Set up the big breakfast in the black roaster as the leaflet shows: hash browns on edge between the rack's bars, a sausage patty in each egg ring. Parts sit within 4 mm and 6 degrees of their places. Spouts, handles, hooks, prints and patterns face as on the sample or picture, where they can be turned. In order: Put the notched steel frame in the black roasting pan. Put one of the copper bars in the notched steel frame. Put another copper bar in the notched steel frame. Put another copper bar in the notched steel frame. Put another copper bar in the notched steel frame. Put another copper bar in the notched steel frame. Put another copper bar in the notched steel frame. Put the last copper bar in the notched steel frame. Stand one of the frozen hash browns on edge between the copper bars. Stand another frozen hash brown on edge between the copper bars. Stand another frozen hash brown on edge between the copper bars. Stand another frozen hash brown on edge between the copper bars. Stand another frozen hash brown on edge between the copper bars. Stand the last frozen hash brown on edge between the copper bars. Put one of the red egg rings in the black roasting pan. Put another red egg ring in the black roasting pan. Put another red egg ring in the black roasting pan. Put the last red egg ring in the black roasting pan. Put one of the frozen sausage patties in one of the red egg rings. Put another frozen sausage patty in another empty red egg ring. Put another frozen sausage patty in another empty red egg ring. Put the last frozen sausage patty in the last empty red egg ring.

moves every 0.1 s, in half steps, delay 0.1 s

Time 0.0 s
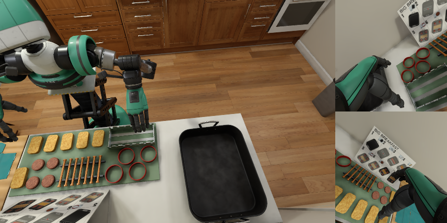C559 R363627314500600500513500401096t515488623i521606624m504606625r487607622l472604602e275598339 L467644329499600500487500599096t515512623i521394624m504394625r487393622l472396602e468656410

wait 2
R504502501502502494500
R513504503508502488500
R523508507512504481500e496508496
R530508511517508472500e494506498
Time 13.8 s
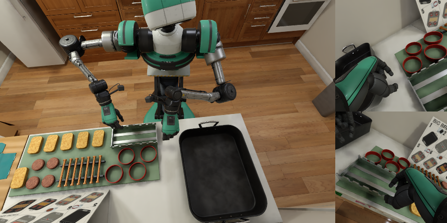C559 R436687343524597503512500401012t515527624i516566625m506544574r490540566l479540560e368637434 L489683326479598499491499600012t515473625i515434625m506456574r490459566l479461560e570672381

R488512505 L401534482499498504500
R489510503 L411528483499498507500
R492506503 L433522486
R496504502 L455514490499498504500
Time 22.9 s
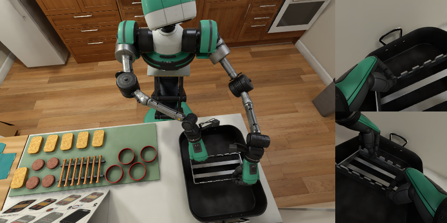C559 R541693302527596503513500401000t515541624i516554625m506545563r490543556l478542551e452643372 L572695279475597497487500599000t516460625i517447625m506455563r490458556l478458551e592664388

L500498500
hold
R496502502
R493508502 L499502501
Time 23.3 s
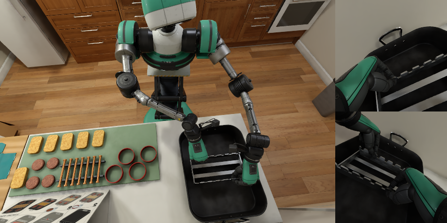C559 R541693303527596503513500401000t515541624i516554625m506545563r490543556l478542551e452643372 L572695279475597497487500599000t516460625i517447625m506455563r490458556l478458551e592664388

R492514503497500500500 L496508502497498500500
R492520503 L496516502
R492524503497498500500t500517493i504480491 L499520501497500500500
R493522502 L501518501497500500500
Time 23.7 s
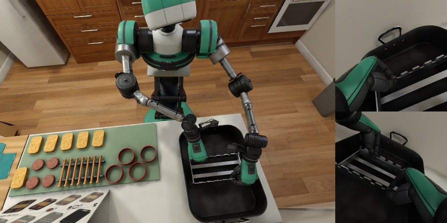C559 R541696303527596502513498401000t515541624i516554625m506545563r490543556l478542551e451645372 L572698279475597496486501599000t516460625i517447625m506455563r490458556l478458551e592665389

R494520500 L500514500
R496516502 L500512500
R496514502t500513495i503485493 L500512500t500484494i502514494r500499500
R496508502t500504498i501495498 Lt500495498i501505498
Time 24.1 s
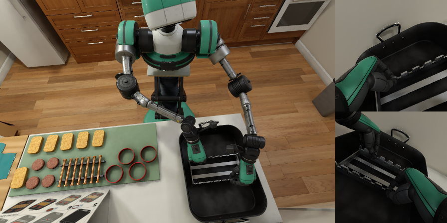C559 R541699303527596502514498401000t515541624i516554625m506545563r490543556l478542551e451647372 L571701279475597495486502599000t516460625i516447625m506455563r490458556l478458551e592667390

Rt500499500i500501500 L500502500t500501500i500499500r500501500
Rt500499500 L500500500t500501500i500499500r500501500
Rt500498500i500501500 Lt500501500i500498500
Rt500497500i500501500 Lt500501500i500497500
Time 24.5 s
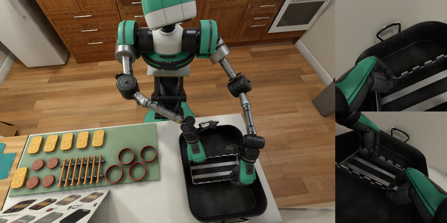C559 R540700303527596502514498401000t515539624i516557626m506545563r490543556l478542551e451647372 L572702279475597495486502599000t516463625i516445625m506455563r490458556l478458551e592667390

Rt500494500i499505499m500500502r500499501l500499501 Lt500505499i499494500m500500502r500500501l500501501
Rt500492500i499508499m500501504r500499502 Lt500509499i499492500m500499504r500502503l500501504
Rm500500505r500498506l501498505 Lt499507499m500501507r500501506l500501503
Rt500496501i500503501m500499506r500499504l501499504 Li499496500m500501504l501501505
